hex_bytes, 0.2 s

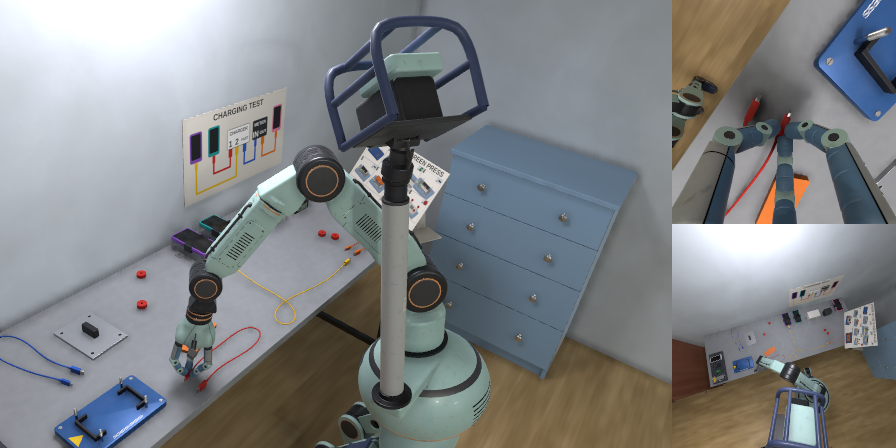R -236 1036 986, -14 98 -13, -91 -7 42, 5, tips 0 -13 146, 8 5 145, -7 6 146. Base. Camera 1072, 6 51 86, 99 -11 0

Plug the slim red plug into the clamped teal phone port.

8078097CC800800800FFF8008008007F47FB7FB80E7FB7FA800800800
